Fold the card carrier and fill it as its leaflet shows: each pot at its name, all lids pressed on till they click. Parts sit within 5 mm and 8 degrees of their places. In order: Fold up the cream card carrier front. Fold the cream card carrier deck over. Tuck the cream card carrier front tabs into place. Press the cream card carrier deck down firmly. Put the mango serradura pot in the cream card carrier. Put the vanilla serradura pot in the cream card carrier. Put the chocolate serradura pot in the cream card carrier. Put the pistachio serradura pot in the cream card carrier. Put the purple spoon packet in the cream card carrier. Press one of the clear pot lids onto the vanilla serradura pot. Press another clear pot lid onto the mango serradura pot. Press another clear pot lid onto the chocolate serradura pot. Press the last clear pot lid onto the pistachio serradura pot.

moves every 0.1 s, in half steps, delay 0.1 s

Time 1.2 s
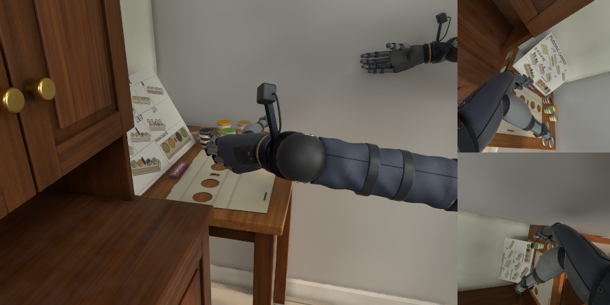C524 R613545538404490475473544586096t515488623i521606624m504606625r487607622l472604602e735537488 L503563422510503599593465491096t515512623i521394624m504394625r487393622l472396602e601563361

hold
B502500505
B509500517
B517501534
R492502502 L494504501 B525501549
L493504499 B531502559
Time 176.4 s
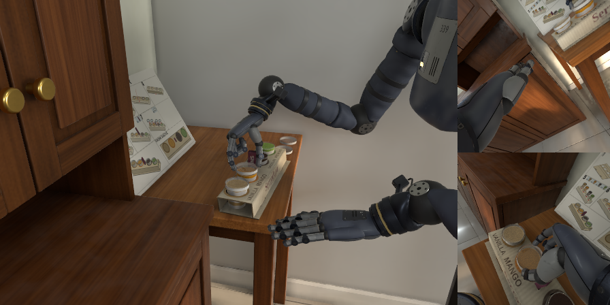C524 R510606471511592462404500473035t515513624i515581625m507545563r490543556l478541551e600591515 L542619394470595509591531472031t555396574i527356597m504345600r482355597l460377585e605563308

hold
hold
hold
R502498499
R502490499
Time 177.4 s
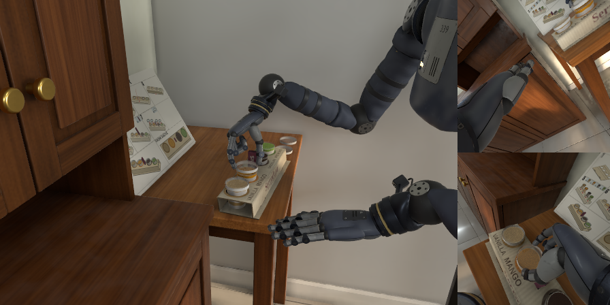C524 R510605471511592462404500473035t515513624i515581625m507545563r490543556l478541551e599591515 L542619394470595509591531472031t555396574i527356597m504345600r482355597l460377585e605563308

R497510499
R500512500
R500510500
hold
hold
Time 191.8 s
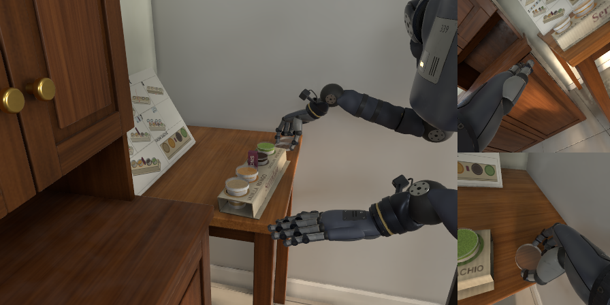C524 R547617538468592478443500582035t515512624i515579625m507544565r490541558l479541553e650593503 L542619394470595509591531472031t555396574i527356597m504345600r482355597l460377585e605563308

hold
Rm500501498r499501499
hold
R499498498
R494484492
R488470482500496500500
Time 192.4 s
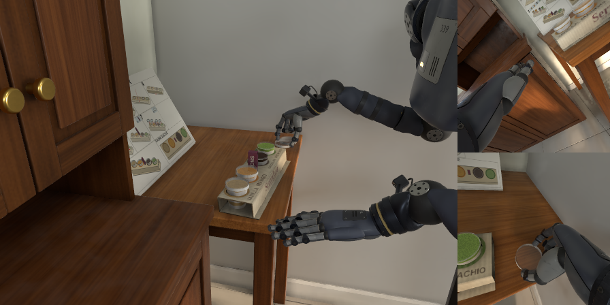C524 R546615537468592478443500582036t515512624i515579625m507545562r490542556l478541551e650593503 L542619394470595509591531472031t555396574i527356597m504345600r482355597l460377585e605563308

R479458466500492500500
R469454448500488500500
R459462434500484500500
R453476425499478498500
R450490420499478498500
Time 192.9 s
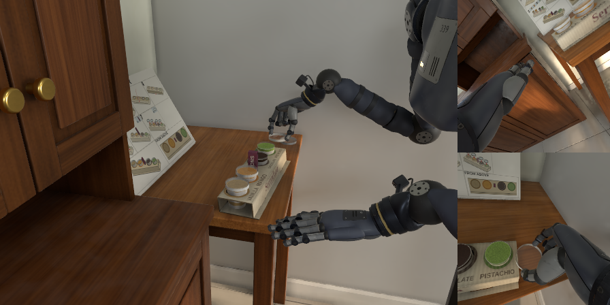C524 R537605523471592474433500574036t515512624i515579625m507545562r490542556l478541551e640595504 L542619394470595509591531472031t555396574i527356597m504345600r482355597l460377585e605563308

R450496420500478500500
R452498424498478501500e457508498
R458500429498480501500e460506501
R465500442500484500500e466502511
R473500453500488500500e473496521
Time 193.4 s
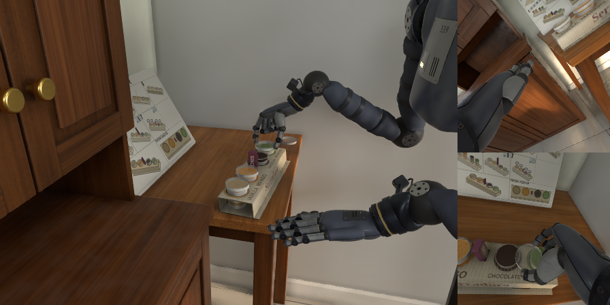C524 R525605503477592470421500561036t515512624i515579625m507545562r490542556l478541551e628597504 L542619394470595509591531472031t555396574i527356597m504345600r482355597l460377585e605563308

R477500463498492501500e477496513
R480500468498494501500
R488498479
R495498493500498500500
hold
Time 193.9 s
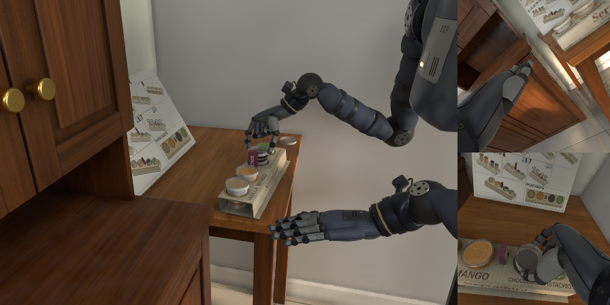C524 R521605496478592468418500557036t515512624i515579625m507545562r490542556l478541551e624597505 L542619394470595509591531472031t555396574i527356597m504345600r482355597l460377585e605563308

hold
hold
hold
R502504499
hold
R502504499
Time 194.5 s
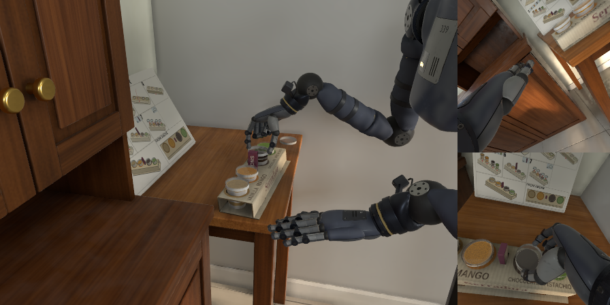C524 R521605496478592468418500557036t515512624i515579625m507545562r490542556l478541551e624597505 L542619394470595509591531472031t555396574i527356597m504345600r482355597l460377585e605563308

hold
hold
Rt503525496r500501499
hold
R500504500
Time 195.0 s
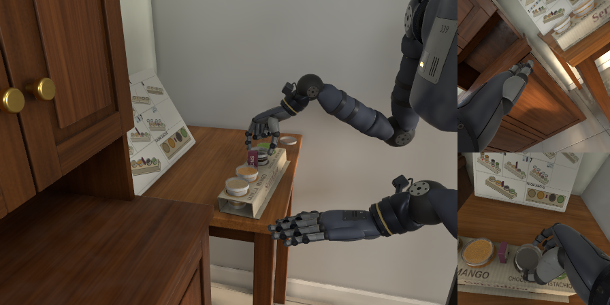C524 R521605496478592468418500557036t516511624i515579625m507545562r490543556l478541551e624597505 L542619394470595509591531472031t555396574i527356597m504345600r482355597l460377585e605563308

R500508500
R500510500
R500508500
hold
hold
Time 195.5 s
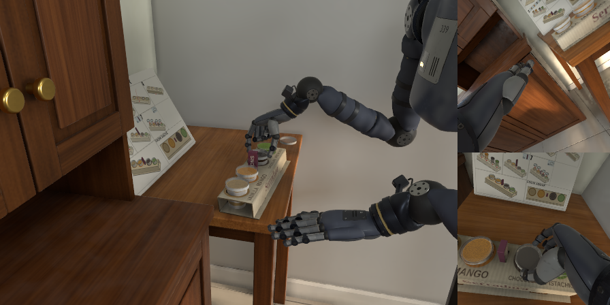C524 R521607496478592468418500557036t517511624i515579625m507545562r490543556l478541551e625597505 L542619394470595509591531472031t555396574i527356597m504345600r482355597l460377585e605563308

R500500500
hold
R500502500
R500508500
R500516500
R500520500
R500526500t500525496
hold
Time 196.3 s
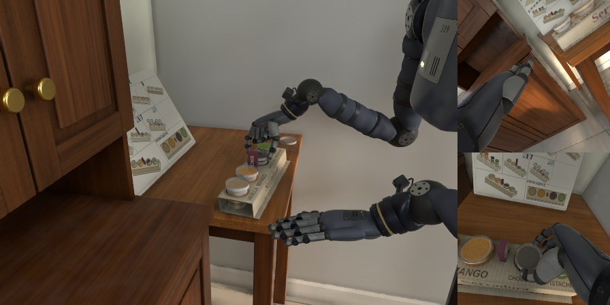C524 R521609496477592468418499557036t518511624i516579625m507545562r490543556l478541551e627597505 L542619394470595509591531472031t555396574i527356597m504345600r482355597l460377585e605563308

hold
hold
hold
R502510499
R501500497
R499492498
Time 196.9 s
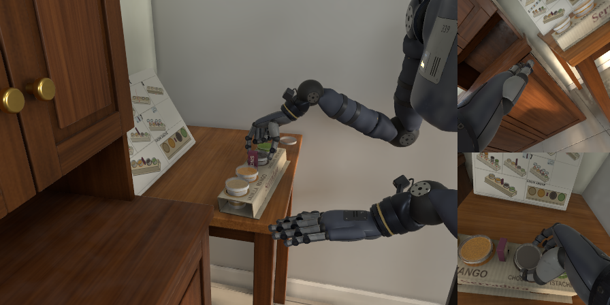C524 R521609496477592468418500557036t517511624i516579625m507545562r490543556l478541551e626597505 L542619394470595509591531472031t555396574i527356597m504345600r482355597l460377585e605563308

R500486500
R502486499
hold
hold
hold
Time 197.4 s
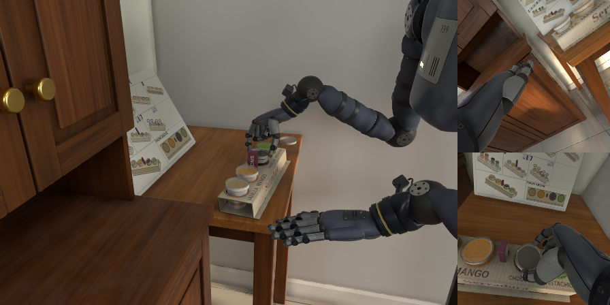C524 R521607496478592468418500557036t516511624i516579625m507545562r490543556l478541551e625597505 L542619394470595509591531472031t555396574i527356597m504345600r482355597l460377585e605563308

R500506500
R500512500
R500510500
hold
Rt503525496
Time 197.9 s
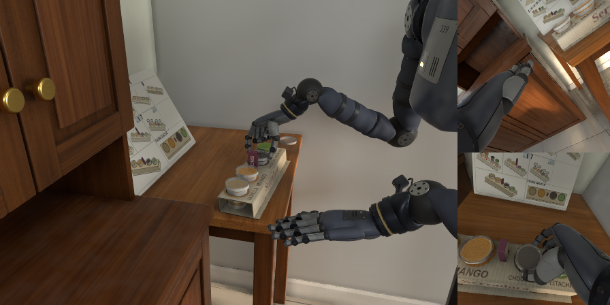C524 R521608496478592468418500557036t516511624i516579625m507545562r490543556l478541551e626597505 L542619394470595509591531472031t555396574i527356597m504345600r482355597l460377585e605563308

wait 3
R502502499
hold
hold
Rt501519498i501482498
Rt500506500i500494500
Rt500499500i500501500
Rt500497500i500501500
Rt500496500i500502500
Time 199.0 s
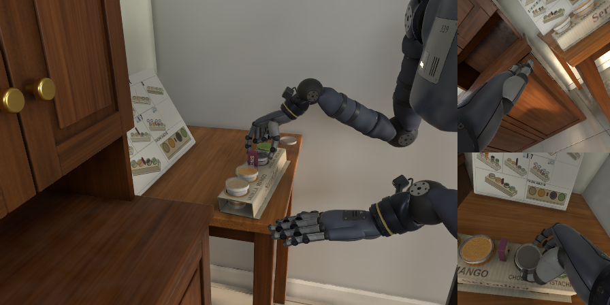C524 R521608496478592468418500557039t517509624i515582625m507545562r490543556l478541551e626597505 L542619394470595509591531472031t555396574i527356597m504345600r482355597l460377585e605563308

Rt500496500i500503500
Rt499494500i500509500m500499505r500498504l500499502
Rm500499506r500499504l500498505
Rt499497500i500505500m500500506r500498507l500499504
Rt499499500m500500506
Rt499500500m500500506r500499505l501500502
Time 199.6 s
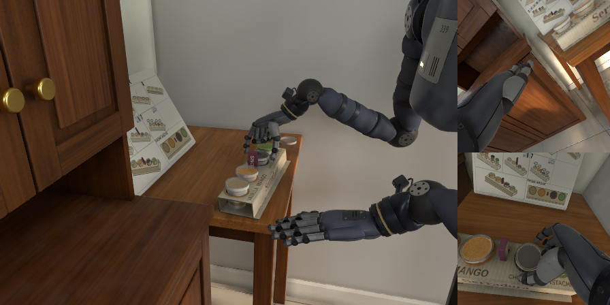C524 R521609496478592468418500557050t516503625i515590625m507544568r490541562l478540555e626597504 L542619394470595509591531472031t555396574i527356597m504345600r482355597l460377585e605563308

Rr500500502
R500496500r500500502
R503482505500502500500l500500502
R507468514500504500500r500500501
R520474540499512503500r500500501
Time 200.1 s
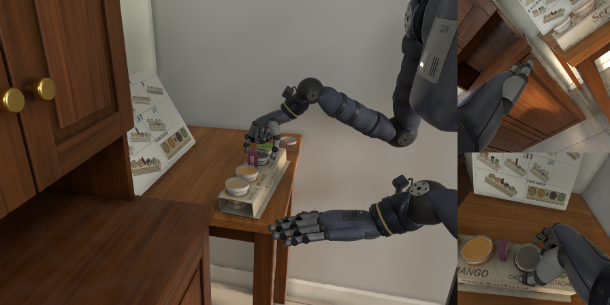C524 R522606497478592468418500558049t515503624i515590625m507544574r490540565l478540558e625597505 L542619394470595509591531472031t555396574i527356597m504345600r482355597l460377585e605563308

R534490564499522503500
R543498577498530504500l501499501
R544500581498534504500
R547502586497536502500
R548502591498538504500e545494495
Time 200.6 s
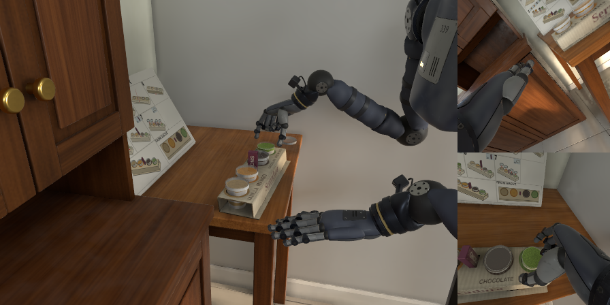C524 R531604515468591473435499576049t515503624i515590625m507544574r490540566l479539559e637596504 L542619394470595509591531472031t555396574i527356597m504345600r482355597l460377585e605563308

R550504594498538504500
R550506594499538503500
R549512592499536503500
R550522590498536504500e532490497
R547530586498536504500e538484513
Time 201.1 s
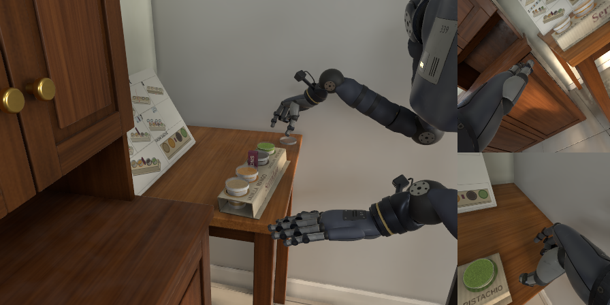C524 R545606541457589484464499593049t515503624i515590625m507544574r490540566l479539559e647594503 L542619394470595509591531472031t555396574i527356597m504345600r482355597l460377585e604563308

R544532581499532503500e527488508
R535528565499526503500e512496496
R523522545498518501500
R510512522500510500500
R505504507
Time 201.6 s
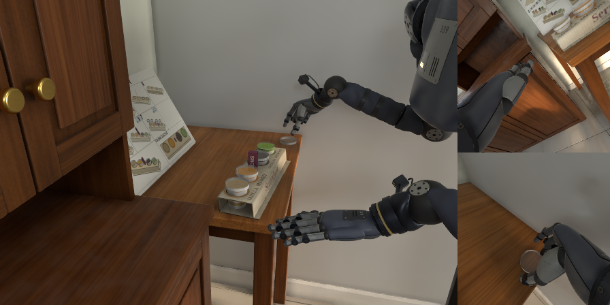C524 R554613558452587493487500599049t515503624i515590625m507544574r490540566l479539559e651593503 L542619394470595509591531472031t555396574i527356597m504345600r482355597l460377585e604563308

hold
hold
R500520500
R500540500
R502546499e514494500
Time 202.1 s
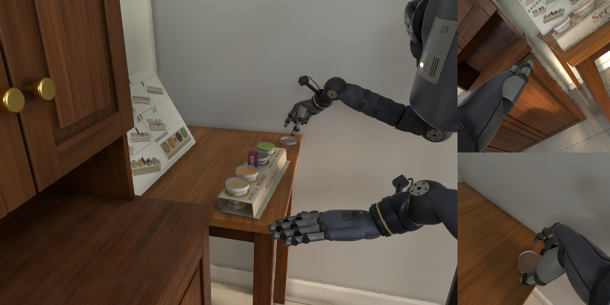C524 R554616559452588494488500599049t515503624i515590625m507544574r490540566l479539559e651593501 L542619394470595509591531472031t555396574i527356597m504345600r482355597l460377585e604563308

R503542501e520488515
R501526502e514492513
hold
Rt500501500
hold
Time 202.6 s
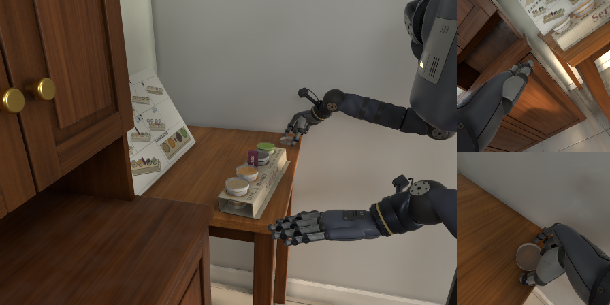C524 R555623559452588494488500599050t515503624i515590625m507544574r490540566l479539559e654591503 L542619394470595509591531472031t555396574i527356597m504345600r482355597l460377585e604563308

hold
hold
Rt500505500i500495500
hold
hold
Rt499504500i500495500
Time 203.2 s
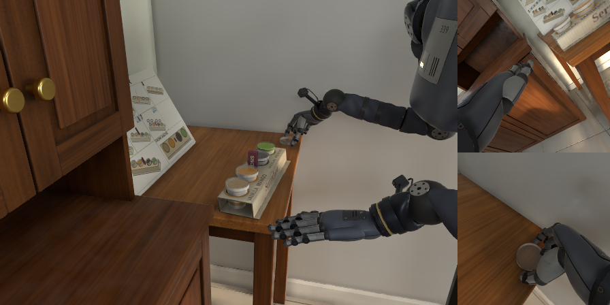C524 R554623559452588494488500599043t516507624i515586625m507544574r490540566l479539559e654591503 L542619394470595509591531472031t555396574i527356597m504345600r482355597l460377585e605563308

Rt499504500
Rt499504500i500495500
Rt500504500i500495500
Rt500504500i500495500
hold
Rt500513499i501488499m500500498r500500497l500501498
Rt501522498i502480497m500500497l501500497
Rt501524497i502478496m500500497r500500497
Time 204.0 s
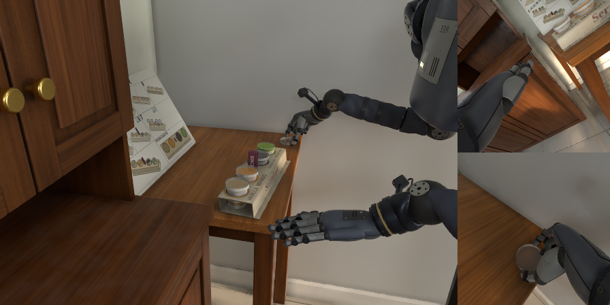C524 R555623559452587494488500599037t516510624i515580626m507544573r490540565l479539558e654591503 L542619394470595509591531472031t555396574i527356597m504345600r482355597l460377585e605563308

Rt501525496i502476495m500500497r500500497l501500497
Rm500500497r500500497
Rm500500497l500500498
Rm500500497r500500497l500500498
R500494500
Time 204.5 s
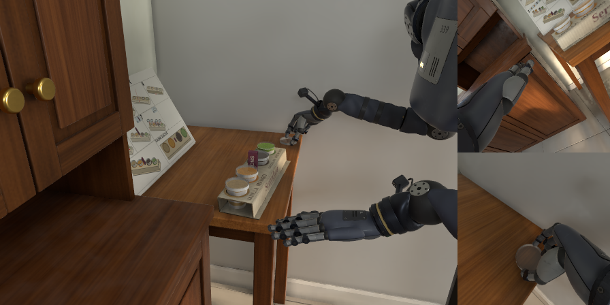C524 R555622559452588494488500599035t516512624i515579625m507544568r490540561l479539554e654591503 L542619394470595509591531472031t555396574i527356597m504345600r482355597l460377585e604563308

R500484500i503476495m500500497r500501497l500501498
R498474501
R500470500m500500497r500501498l500501498
R501476502
hold
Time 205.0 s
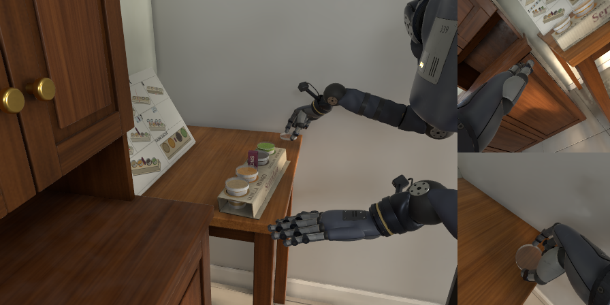C524 R555617559452588494488500599035t515512624i515579625m507544564r490541557l478541552e654591505 L542619394470595509591531472031t555396574i527356597m504345600r482355597l460377585e604563308

R500498500m500501499r499501499l500501499
hold
hold
R493488486500498500500r500502499
R481474469500494500500
R470460450500492500500
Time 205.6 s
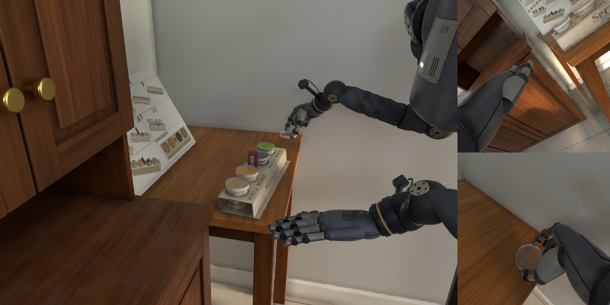C524 R553614556452587493486500599036t515512624i515579625m507545563r490543556l478542551e653592505 L542619394470595509591531472031t555396574i527356597m504345600r482355597l460377585e604563308

R462456434500488500500e472508502
R456460421500486500500e466512499
R451470415500486500500e460514491
R450484413500486500500e459516482
R452494419500486500500e464510493
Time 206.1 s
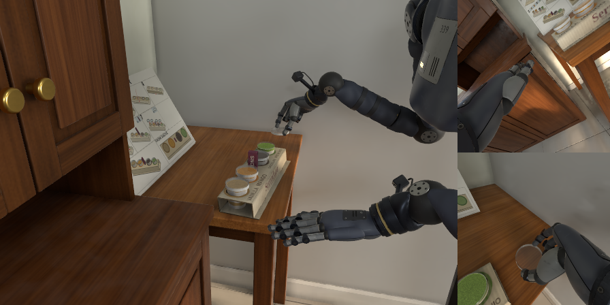C524 R541605535453588488475500597036t515512624i515579625m507545563r490543556l478542551e643595503 L542619394470595509591531472031t555396574i527356597m504345600r482355597l460377585e605563308

R461498432498488501500e472506502
R470500446498490501500e478502510
R474500452500490500500e478504508
R474500455500490500500e476504497
R475500457500492500500e478506489
